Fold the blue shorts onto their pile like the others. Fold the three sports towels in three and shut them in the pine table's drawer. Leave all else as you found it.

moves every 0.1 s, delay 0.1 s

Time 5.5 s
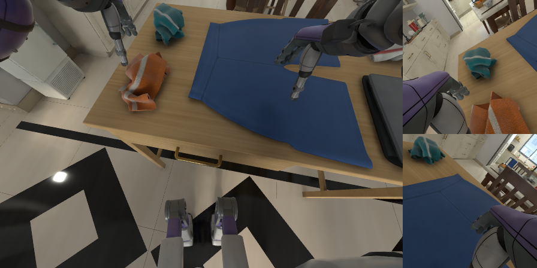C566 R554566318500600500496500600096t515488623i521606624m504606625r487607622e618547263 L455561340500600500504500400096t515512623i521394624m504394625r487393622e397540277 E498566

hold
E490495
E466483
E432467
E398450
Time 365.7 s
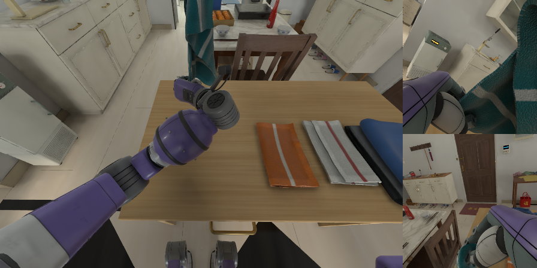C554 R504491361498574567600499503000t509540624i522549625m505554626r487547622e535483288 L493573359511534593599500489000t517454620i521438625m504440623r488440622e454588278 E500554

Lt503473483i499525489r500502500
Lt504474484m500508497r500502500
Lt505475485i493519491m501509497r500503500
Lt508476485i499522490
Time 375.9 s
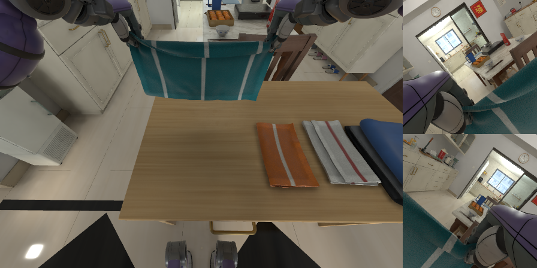C554 R548545357495594533484466593000t510541624i522549625m504554626r487547622e613513270 L458545357506594534483535408000t512449619i522444625m504440626r488449622e396542278 E500554

hold
hold
R503509503 L501508503499500501500
R504518506 L503517505
R506528507500499500500 L506528507
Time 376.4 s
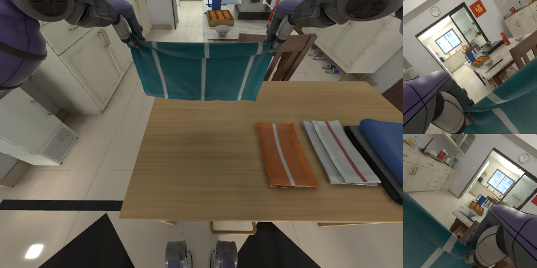C554 R549547357495594533484466593000t510541624i522549625m504554626r487547622e613513270 L458547358506594533483534408000t512449619i522444625m504440626r488449622e396542278 E500554

R506532507 L506532507500501500500e502513498
R506534505500499501500 L506534505e500512496
R505533502500499501500 L504533502500501500500
R503530498500497500500 L503530497500503500500
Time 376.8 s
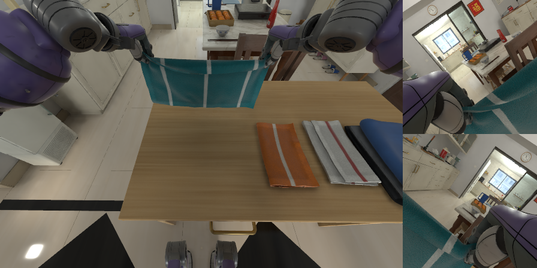C554 R550560360493594533483466593000t510541624i522549625m504554626r487547622e614519270 L461560360506594533482534408000t512449619i522444625m504440626r488449622e397547277 E500554

R502529492500495500500e505510494 L501529492499505500500
R501526483500494500500e508508488 L499527483499506500500
R501525475500493500500 L498525475499507500500
R500523471500493500500 L499523471500507501500
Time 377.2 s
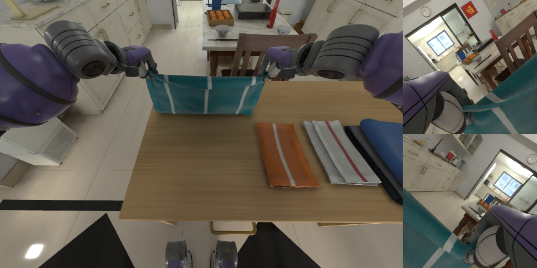C554 R551571355491594533477466591000t511541624i522549625m504554626r487547622e616523268 L461571355509594532476533409000t512449619i522444625m504440626r488449622e395551272 E500554

R500523470499493500500 L499523470500507501500
R500522472499493500500 L499522471499507500500
R501523472499493500500 L499522472499507500500
R501522472500493500500 L499522472499507500500
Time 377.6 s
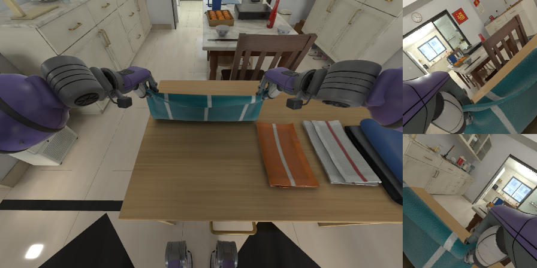C554 R551580344488594531468467589000t511541624i522549625m504554626r487547622e621527260 L461580344511595531467533411000t512449619i522444625m504440626r488449622e389553263 E500554

R501521472499493500500 L499522471499507500500
R500521471499493500500 L499521471499507500500
R500521471499493499500 L499520471499507500500
R500520471500493499500 L499520470499507501500
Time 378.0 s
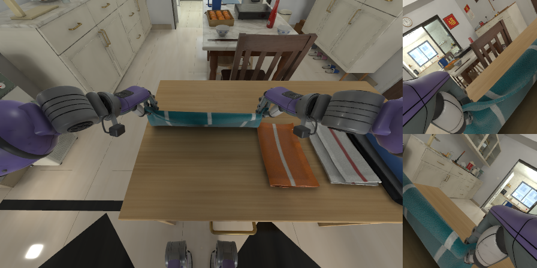C554 R551589332486594529460467585000t511541624i522549625m504554626r487547622e624531252 L461588332514595529459532415000t512449619i522444625m504440626r488449622e384552254 E500554

R501519471500493500500 L499519470499507501500
R501519471499493500500 L499519471499507500500
R501519470499493500500 L499519470499507500500
R500518470499493500500 L499518470499507500500
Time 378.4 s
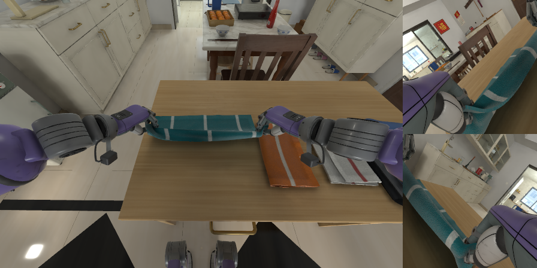C554 R551596320483595528451468581000t511541624i522549625m504554626r487547622e626533244 L461596321516595527451531419000t512449619i522444625m504440626r488449622e380549246 E500554

R501517470499494500500 L499517470499507500500
R501514476499495499500 L499513475500505500500
R500510483500496499500 L499509482500504501500
R500506491 L499505491
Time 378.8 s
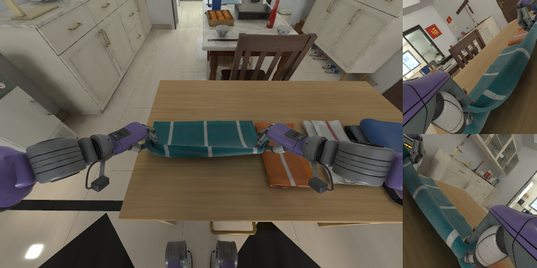C554 R551602310482595526445469577000t511541624i522550625m504554626r487547622e627534238 L461602310518595525444531423000t512449619i522444625m504440626r488449622e378545239 E500554

hold
L499501499
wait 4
B499500500
B497500500
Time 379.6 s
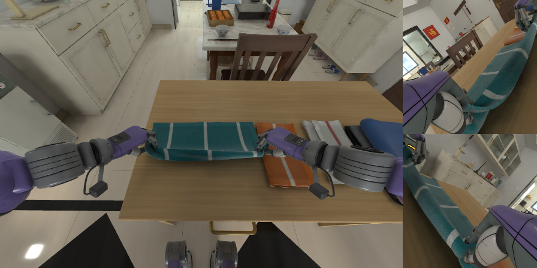C554 R550603308482595526444469577000t511541624i522550625m504554626r487547622e627534236 L461603308518595525443530424000t512449619i522444625m504440626r488449622e378544238 E500554

B495500500
B493500500
B492500500
B491500500
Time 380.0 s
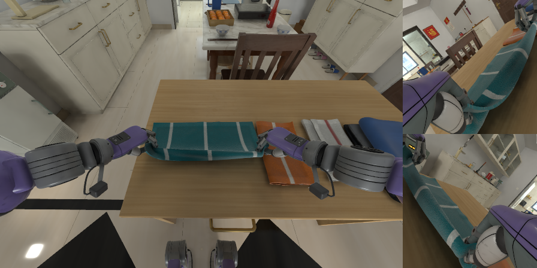C554 R550603308482595525444469577000t511541624i522550625m504554626r487547622e628534237 L461603308518595525443530424000t512449619i522444625m504440626r488449622e378544238 E500554

B490500500
B490500500
B490500500
B490500500
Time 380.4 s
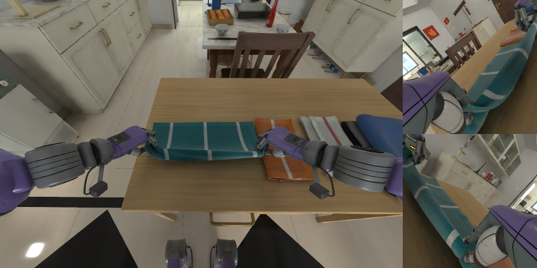C554 R550603308482595526444469577000t511541624i522550625m504554626r487547622e627534237 L461603308518595525443531424000t512449619i522444625m504440626r488449622e378544239 E500554

B490500500
B490500500
B492500500
B493500500
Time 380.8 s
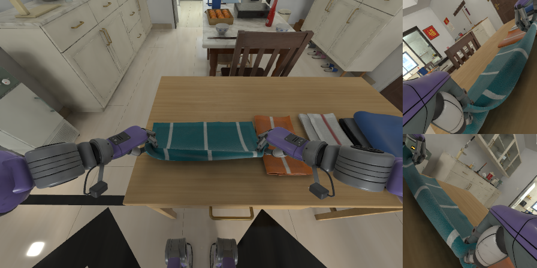C554 R550603308482595526444469577000t511541624i522550625m504554626r487547622e628534236 L461603308518595525443530424000t512449619i522444625m504440626r488449622e378544238 E500554

B495500500
hold
hold
hold
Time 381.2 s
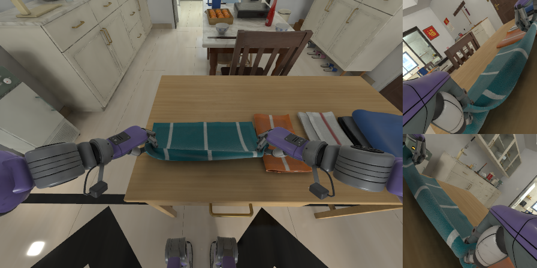C554 R550603308482595526444469577000t511541624i522550625m504554626r487547622e628534237 L461603308518595525443531424000t512449619i522444625m504440626r488449622e378544238 E500554

hold
hold
R500500500 L500500500
R499501501499499499500 L500502501
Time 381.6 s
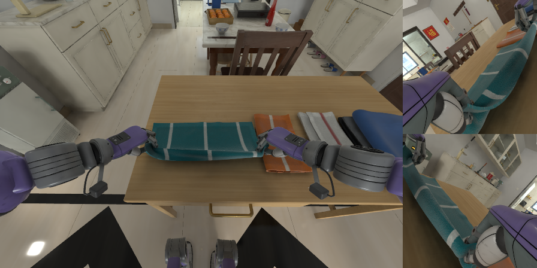C554 R550603308482595526444469577000t511541624i522550625m504554626r487547622e628534236 L461603308518595525443530424000t512449619i522444625m504440626r488449622e378544238 E500554

R499503501498499499500 L500504501499501501500
R499505502497498498500 L501507501498503501500
R499506502496497497500 L501508502498503502500
R498506503496497497500 L501509503498503502500
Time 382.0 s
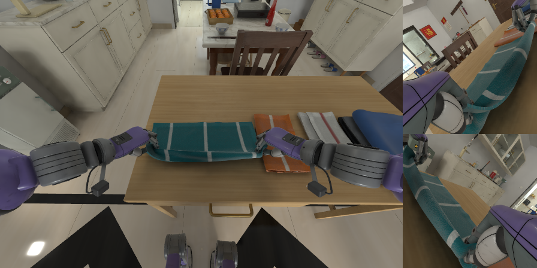C554 R550605308483596522442472577000t511541624i522549625m504554626r487547622e627534238 L461605308518596523441529425000t512449619i522444625m504440626r488449622e378545239 E500554

R498506503496497497500 L501509502497503502500
R498505502497497497500 L501508501498503501500
R499504501498498498500 L501505501499502501500
L500503500
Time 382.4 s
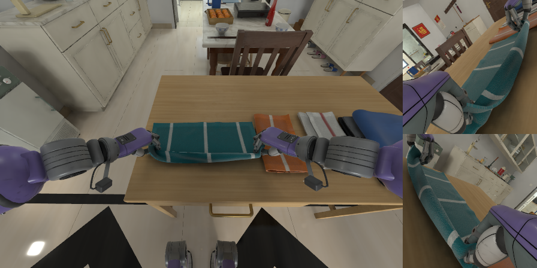C554 R549607309486598517438478575000t511541624i522549625m504554626r487547622e626535242 L462608309516597519438525426000t512449619i522444625m504440626r488449622e379548241 E500554

L500501500
hold
L500500500
hold
Rt510543474i496475486 Li497524488
R500500500499500499500t508532483i497483491m500489494r500502500 L499500500499500501500t507483491i498518492m501512495r500498500
R500499499498500498500t505513495i498495497m500495497r500505500 L499499499498501502500t504503501i498505497m501505498r500494500
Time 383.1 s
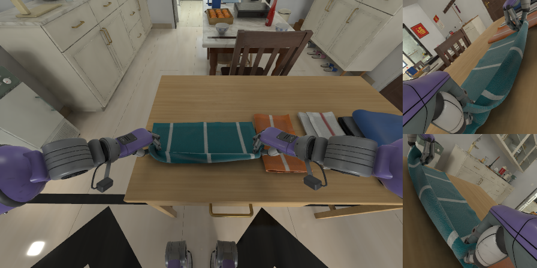C554 R549607309487598516438479575000t511541624i522549625m504554626r487547622e626535243 L462608309516597519437525426000t512449619i522444625m504440626r488449622e379548241 E500554

R500499498497500497500t505495500i499511501m500504499r500507499 L499499498497502502500t503515505i498497500m500502500r500492500
R501499498496500497500t505498500i499504500m501500499r500506500 L498499498497502502500t502518505i495496500m500502499
R501498498496500497500t506492501i500509500m501505500r500509500 L498499498497502503500t504522506i497494500m500499499r500494500
R501498498496500497500t503495500i500504499m500503500r500505500 L498498498497502503500t502513503i498497500r500497500
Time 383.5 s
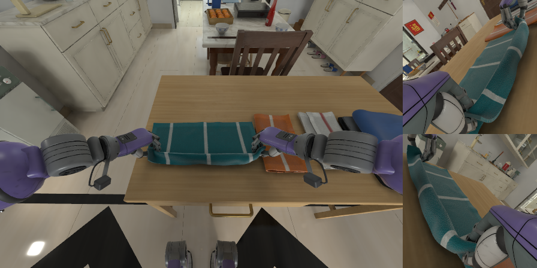C554 R550607308490599512437485576002t514539624i521556626m504556625r487554621e626534244 L461608308513598515435520427006t515463624i521441625m504441625r488441622e379547242 E500554

R500498498496500497500t500492500i500510499m500508500r500509500 L499498498497502503500t500507500i500495500m500494500r500494500
R500498498496500497500t499498500i500502500m500502500r500503500 L498498498497501503500t499500499i501498500m500497500r500497500
R500498497496500497500t499494500i500505500m500506500r500507500 L499499498496501503500t499502499i501494500m500494500r500494500
R501498497496500497500i500502500r500504500 L499499498497502502500t500501500i500498500m500498500r500498500
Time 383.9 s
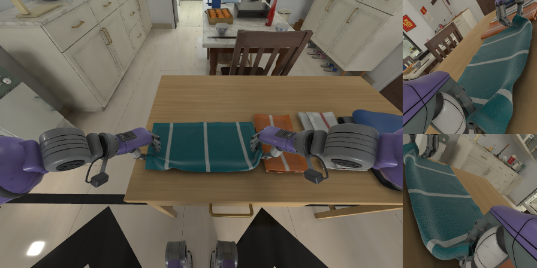C554 R550606307495600506437492577015t515532624i521563625m504562625r487562621e626533246 L460607307509599510433514427020t515471624i521436625m504436625r488436622e379547243 E500554

R501498497496500497500t500491500i500507500m500509500r500509500 L498499498497502502500t500506500i500494500m500494500r500494500
R501498498496500497500t500497500i500502500m500502500r500502500 L497499498497501503500t500502500i500498500m500498500r500498500
R500498499497500497500t500494500i500506500m500506500r500506500 L498499499497501503500t500505500i500495500m500495500r500495500
R500499499498500498500
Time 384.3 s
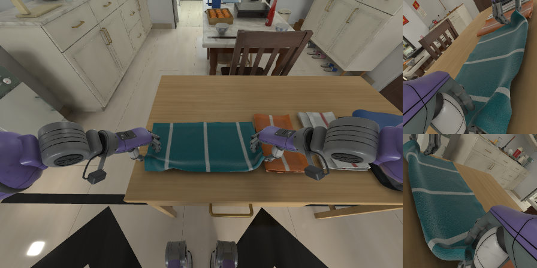C554 R551605306499600501436498577028t515525624i521568625m504568625r487569621e626533247 L459607306506600506431508428029t515475624i521431625m504431625r488431622e379546244 E500554

Li500497500r500497500
hold
hold
R501500500t500499500 L500499500500501500500
R503499498500499500500t500498500i500501500m500501500r500502500 L497498498499503501500t500502500i500498500m500498500r500498500
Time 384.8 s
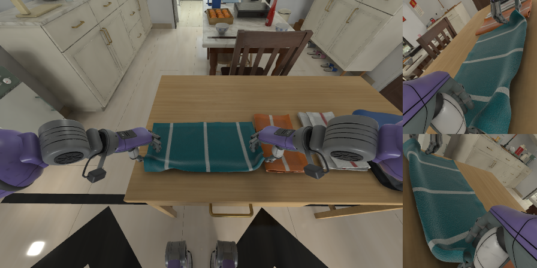C554 R551605306500600500436500577035t515522624i521572625m504572625r487573621e625532248 L459607306505600505430507429035t515478625i521428625m504428625r488428622e380546245 E500554

R506497495500498500500t500497500i500503500m500503500r500503500 L493497497499506501500
R507494493500497500500t500496500i500504500m500504500r500504500 L491495496499510502500t500504500i500496500m500496500r500496500
R507491493500496500500m500503500 L491493495498512502500t500502500i500498500m500498500r500498500
R504488496500494500500t500497500m500502500 L493490495498513502500t500503500i500497500m500497500r500497500
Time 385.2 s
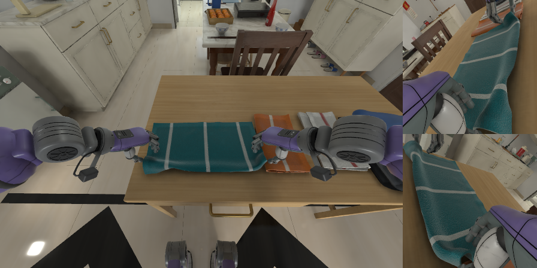C554 R552604304500600500435500576040t515519624i521575625m504575625r487575622e626532244 L457606305504600503425505434039t515480624i521426625m504426625r488425622e379544244 E500554

R501486499500492500500i500502500m500502500r500502500 L495489496499513501500
R500482502500490500500 L496488496499514501500t500502500m500498500r500498500
R501480502500490500500t500499500 L498487496499513502500t500502500i500499500
R500482502500492500500 L499488498499511502500m500499500
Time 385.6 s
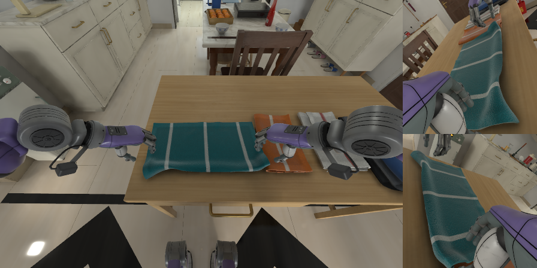C554 R553598303500600500427500568045t515517624i521577625m504577625r487578621e627531241 L454602303502600501414502450044t515483624i521423625m504423625r488423622e378541243 E500554

R500487502500495500500 L500491499499508501500
R500493502
R500497500
hold
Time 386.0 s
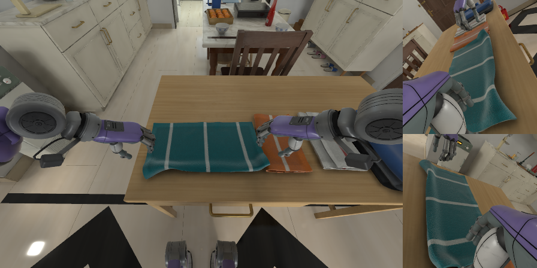C554 R554593304500600500422500562046t515516624i521578625m504578625r487578621e627530241 L454598302500600500408500460046t515484624i521423625m504422625r488422622e378541244 E500554

hold
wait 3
L499501500
hold
hold
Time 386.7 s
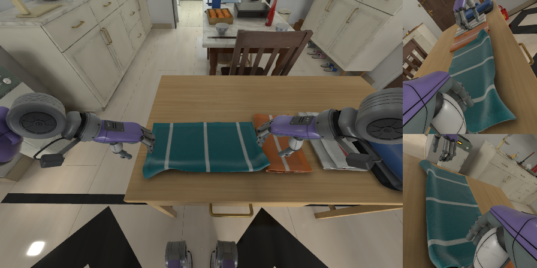C554 R554592304500600500422500562046t515516624i521578625m504578625r487578621e627530240 L454598302500600500408500460046t515484624i521423625m504422625r488422622e378541244 E500554

hold
R490500505500497500500 L501500499500502500500
R479500510500495500500 L501500498500503500500
R466500515500492500500e487493545 L502500497500505500500
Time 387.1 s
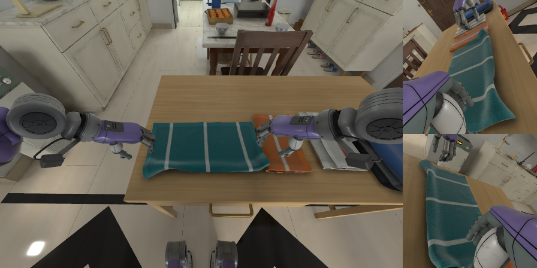C554 R552592304500600500421500561046t515516624i521578625m504578625r487578621e627530242 L454598302500600500408500461046t515484624i521423625m504422625r488422622e378541244 E500554

R459500518500491500500e482490552 L502501496500506499500
R455500520500490500500 L503501495500507499500
R454501520500490500500 L502502495500507499500
R455500519500490500500 L502501496501507500500
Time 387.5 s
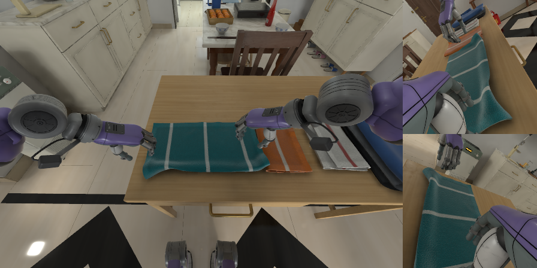C554 R537593311500600500414500551046t515516624i521578625m504578625r487578621e620527262 L455598301501600500405501468046t515484624i521423625m504422625r488422622e378541245 E500554

R456500518500490500500 L502502496501507500500
R455500518500490500500e465497541 L503502496500507500500
R455500518500490501500e463498537 L503502496500507499500
R454500518501491501500e462499534 L503502496500506499500
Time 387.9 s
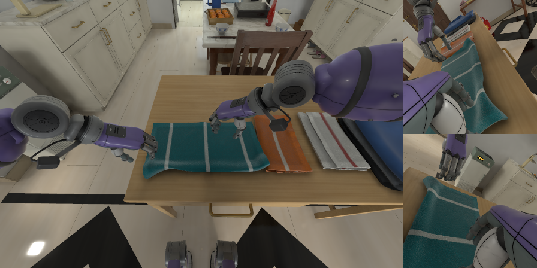C554 R519593319501600499408501538046t515516624i521578625m504578625r487578621e606526281 L456599299501600500403501478046t515484624i521423625m504422625r488422622e379542245 E500554

R455501518501491500500e460503531 L502502496500505499500
R455502518500492500500e458504528 L502501496500505500500
R453503520500492500500 L503501496500505500500
R452507519500492500500 L503503496500504499500
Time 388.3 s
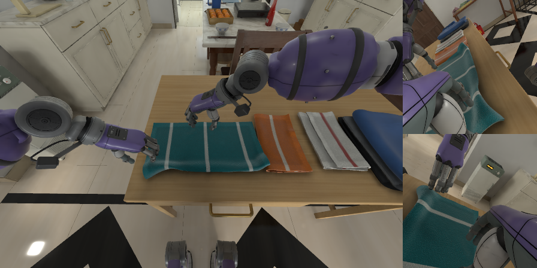C554 R500593326501600499403501526046t515516624i521578625m504578625r487578621e590526294 L457600297502600501401502486046t515484624i521423625m504422625r488422622e379543246 E500554

R453507519501491500500 L503503497500504499500
R455509517501492500500 L502503497500504500500
R454511517501492500500e450514512 L503504496500504500500
R456513515501492499500 L503505497500504499500
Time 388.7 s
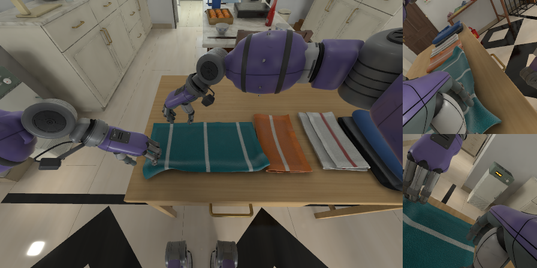C554 R481596334501600499401501514046t515516624i521578625m504578625r487578621e570532302 L458601296502600500400502492046t515484624i521423625m504422625r488422622e380544247 E500554

R459514512501492499500 L503507497500504499500
R462521509500493500500 L503512498500503499500
R468528507500494500500 L502517499
R480529504 L501521500500500499500
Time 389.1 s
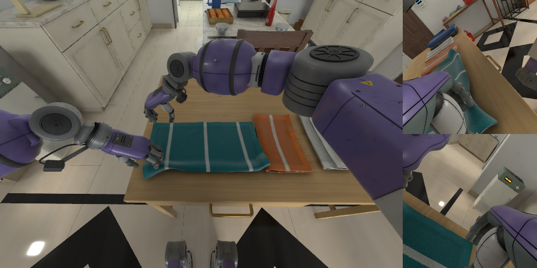C554 R464602339502600499400502503046t515516624i521578625m504578625r487578621e549539304 L459604295504600500400504497046t515484624i521423625m504422625r488422622e380546248 E500554

R492524501 L500521500e502504502
R500514501 L501513499
L500505500
hold
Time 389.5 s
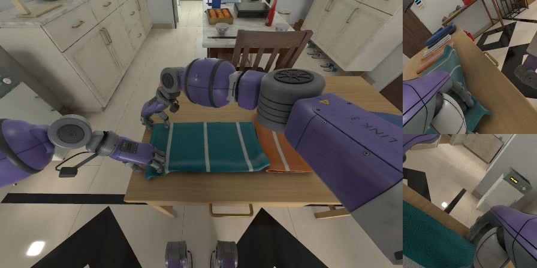C554 R458612339502600499400502500046t515516624i521578625m504578625r487578621e541546302 L460611295505600500400505497046t515484624i521423625m504422625r488422622e381548248 E500554

Li500499500
Li500499500
R501503500 L500502500
L500503500
R501504500
L499503500i500498501
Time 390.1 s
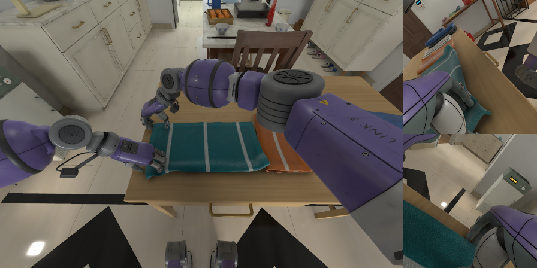C554 R458612340502600500400502500046t515516624i521577625m504577625r487578621e541546303 L460612295505600500400505497046t515484624i521423625m504422625r488422622e381548248 E500554

Rt500499501i500500501
L499504500
hold
Ri500501500 Li500497500
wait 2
Rt500504499i500497500m500499500r500495500 Lt500497500i500501500r500505500
Rt501512498i500493499m500497500r500493500 Lt501490499i500505500m500503500r500506500
R501505501t502525494i500485497m500493498 Lt502479496i500511499m500506499
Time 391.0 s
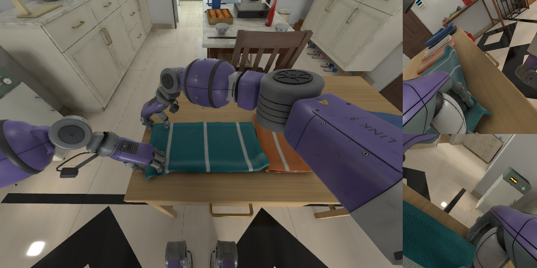C554 R458612340502600500400502500046t515516625i521577626m504578625r487577621e540546303 L460612295505600500400505497046t515484624i521423625m504422625r488423622e381548248 E500554

Rt504538487i499478494m500489497 L499503500t503466489i499520496m500511497r500503500
Rt504538484i499478493m500487496r500496500 L498503500500500500500t503468488i499523495m500512497r500504500
Rt502521491i500486496m500490498r500494500 Lt502476489i500520494m501511497r500506500
R500502500t501509498i500491499m500495501r500493500 L499503500t501491497i500511497m500507499r500507500
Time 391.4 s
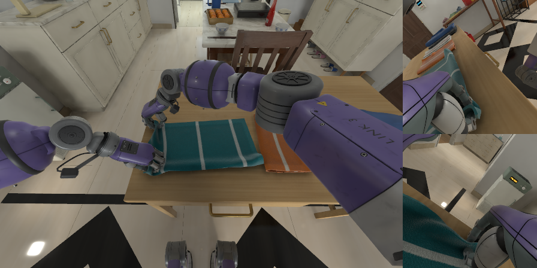C554 R458613340502600500400502500003t517545617i520560622m504565622r487570621e540547302 L460612295506600500400506497003t517454617i520438623m504434622r488430622e381548248 E500554

Rt500503501i500494500m500499502r500494500 Lt500497500i500509499m500503501r500506500
R501504499t499501501i500495500m500499501r500494500 L499504499t499501502i500507500m500501502r500505500
R501505499500500499500t499498502i500497500m500499501r500495500 L499504499500500500500t499504503i500504500m500500501r500504500
R500505499t499497502 Lt499504503r500504500
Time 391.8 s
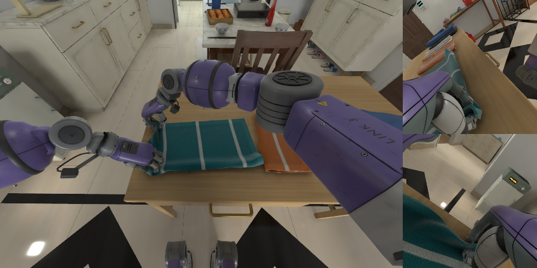C554 R458612340502600500400502501003t517543620i521560624m504563624r487562622e540547302 L460612295506600501400506497002t517456619i521439624m504438624r488437622e381548248 E500554

Rt499493503i500501501m500500501r500501500 L498504499499500500500t499505503i500502500m500500501r500504500
Rt498491503i500504501m500502501r500501500 L497504500499500500500t500501501i500503500m500501501
R501505499t499497502i500501501m500501501r500499500 L498504500500500499500t500498500i500503500
R501504500500500498500t500507498i500496499m500498499 Lt501489496i500509498m500505499r500501500
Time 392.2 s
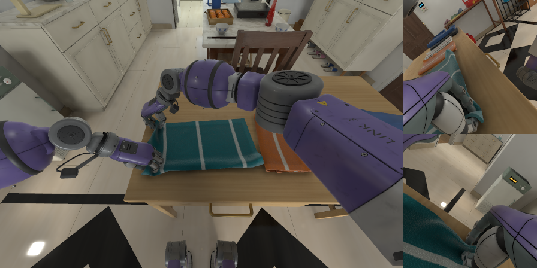C554 R458612340502600500400502501006t516540621i521559624m504562624r487561622e540547302 L460612295508600500400508497006t516460622i521440624m504438624r488441622e381548248 E500554

R501505500t502518493i500489496m500494498 L498505500500500500500t501485494i500511497m500506498r500502500
R501505500t504530484i499481492m500490496r500499500 L497504500499500499500t503475487i499517493m500509496
Rt504531482i499480491m500490496r500499500 Lt503475487i499518493r500502500
R502505500500499498500t504531482i499479491r500498500 L497505499500500499500t504471483i499522491m501509497
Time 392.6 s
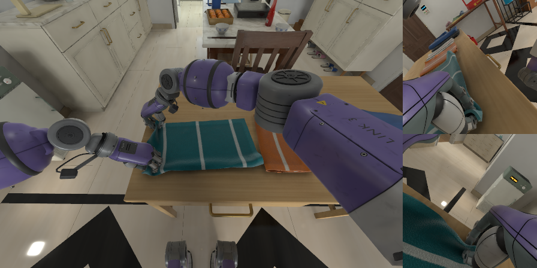C554 R458612340503600500400503501001t516543621i520559624m504560624r487559622e540547302 L460612295510599500401510497000t516457621i520441624m504443623r488443622e380548247 E500554

Rm501490496 L498505500500500499500t505470482i500523490m501509497r500501500
R501504501500500498500t505531481r500498500 L498504500500500498500t505469481m501509496r500502500
R501505502500501498500i501478491 L498504501500500498500i501525489m500509496
Rt506532481m501489496 Lt506468481r500502500
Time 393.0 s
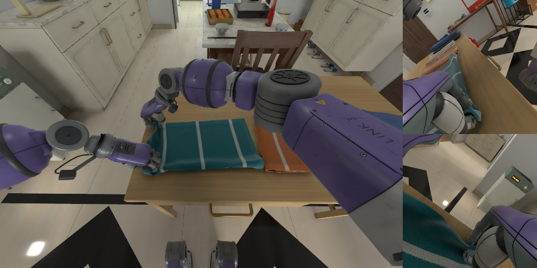C554 R458612340505600500400505500001t515543621i518559624m504559624r487557622e539546303 L460612295513599501401513497000t514456621i517441624m504444623r488445622e380548247 E500554

Ri500477490r500499500
R502505499 Lm501510496r500501500
Rt503532481m500489495r500498500 Li500526489r500501500
Ri496477490 Lt505467480
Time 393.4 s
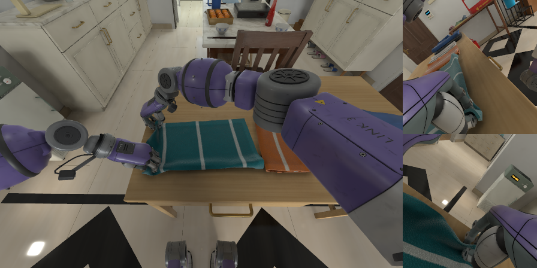C554 R458612340505600500400505501000t517544621i523558624m504559624r487556622e539546302 L460612295514599501401514497000t516456621i519441625m504445624r488447622e380547246 E500554

Lm500510495
Rt504532480m501488495 Li499526488r500501500
Rt504533480i497476489
hold
Rr500499500
hold
R501500501 L498499500
R502490502e503499501 L497490500499501502500
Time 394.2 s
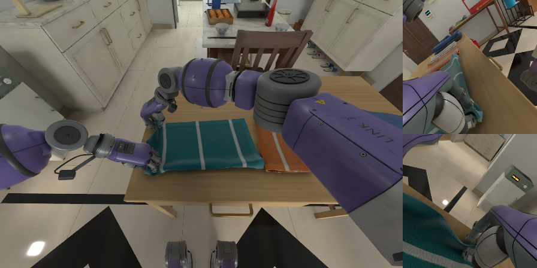C554 R458612340505600500400505500000t517544621i522558625m503558625r487554622e539546302 L460612295514599501401514497000t515456621i520441625m504445624r488448622e380547246 E500554

R501475503500501500500e507493502 L497476502499501503500
R501460505500502501500e508483504 L498462503499500503500t506466480
R500452506e506475504 L498454503499500503500
R500451506500501502500m502488494e505475504 L499452504500500503500r500501500
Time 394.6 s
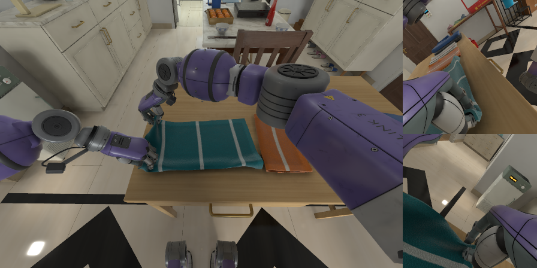C554 R458603341505600500400505502000t517544622i522558625m503558625r487553621e541543303 L459603295511599500401511497000t515456621i520441625m504445624r488448622e379544246 E500554

R500451506500501502500e504476503 L499451505t506466479i499528487m501511495
R500452507500501502500e501477502 L500452506500500502500
R500452506500501502500e501476501 L500452506
R499452506501501502500t504533479 L501453506500500502500m500512494r500501500
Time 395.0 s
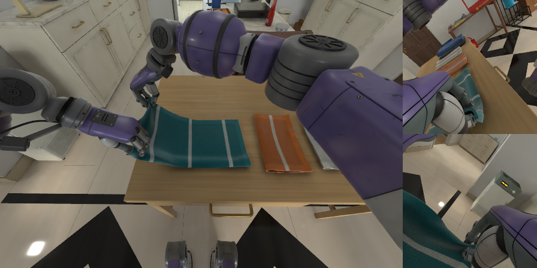C554 R458584343503600500400503503000t517544622i522559625m504558625r487553621e542533304 L458583297508600500400508497000t516456622i521441626m505445625r488449622e379539247 E500554

R500453505503501502500 L501453505502500503500
R500452505505501503500 L501452504503500503500
R501453504506501503500 L501453504503500503500
R502452505506502503500e506474498 L502453504503500503500
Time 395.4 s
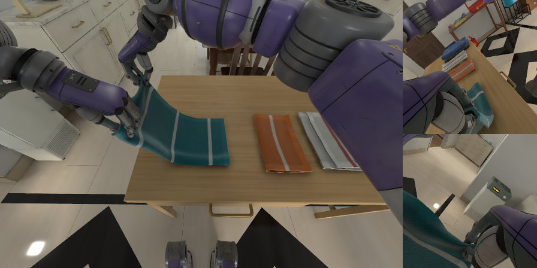C554 R458566345500600503400500504000t517544621i522559625m504558625r487553621e543524304 L458566299505600502400505497000t516456622i521441626m504445625r488450622e380536253 E500554

R502452504506502503500e505473496 L502452505504500503500
R501453504506501503500e501474496 L502452504504500502500
R501452503506501503500 L502451503503500502500
R501451503505501503500 L502452503503500501500e513481523
